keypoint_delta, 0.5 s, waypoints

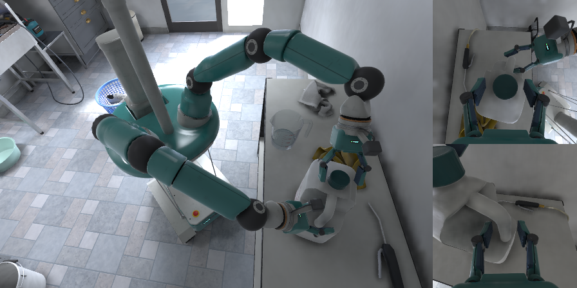R 236 624 179, 86 50 8, 9 1 -100, 50. L 268 523 249, -9 83 -55, -99 0 16, 74. Camera 806, -7 81 58, 100 9 0

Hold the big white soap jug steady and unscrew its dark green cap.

R510506502500500499500500499 L498508495501500498502501500
